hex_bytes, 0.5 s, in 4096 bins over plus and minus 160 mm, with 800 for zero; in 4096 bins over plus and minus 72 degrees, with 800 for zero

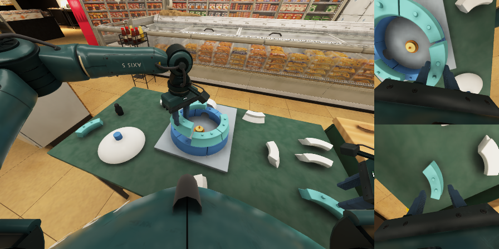R 443 389 101, 0 100 0, 62 0 79, 54. L -21 321 337, 0 100 0, -78 0 -63, 32. Base. Head 0 46. Camera 480, 0 72 70, 100 0 0

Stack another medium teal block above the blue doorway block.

7F77DA90B80080080E81481A7FD9C5800800800FFF800800800800800
